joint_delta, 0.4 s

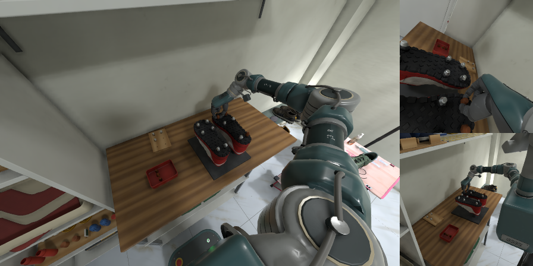R joints 86 70 -97 71 -51 66 104, 538 -399 192, -1 1 -100, 42 91 0, 3, tips 16 33 124, 16 59 125, 6 44 71, -10 40 63, -21 40 57. Torso joints 721. Base. Head -30 49. Camera 120 -45 679, 57 -33 -76, -50 -87 0

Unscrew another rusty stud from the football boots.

R503328489251495827069497t501515495i503485494m501500496r500500496l501501498 T499
